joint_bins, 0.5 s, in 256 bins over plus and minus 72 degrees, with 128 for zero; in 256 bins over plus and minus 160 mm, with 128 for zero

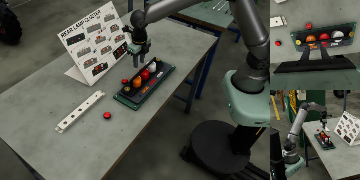R joints 3 30 10 86 -6 65 44, 601 36 157, 0 -1 -100, -58 -81 1, 35. Torso joints 462. Base. Camera 566 834 810, 5 -69 -73, -100 -7 1

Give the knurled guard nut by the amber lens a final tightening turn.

129 141 145 112 116 133 81 82 128 128 128 128
